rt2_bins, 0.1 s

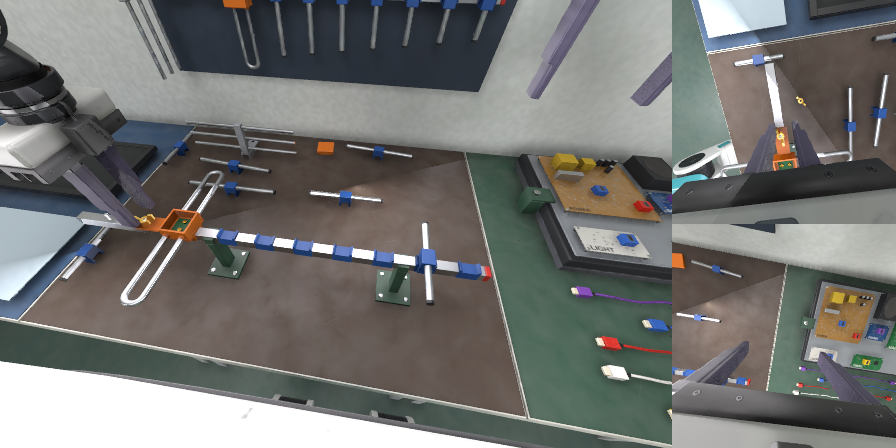R 550 -284 273, 0 0 -100, 0 -100 0, 128. L 372 369 122, 0 0 -100, 100 -2 0, 30. Base. Head 8 52. Camera 144 11 434, 61 9 -78, 14 -99 0

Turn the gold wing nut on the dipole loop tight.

0 128 128 128 128 128 128 0 124 122 130 128 128 128 196 128 128 128 128 128
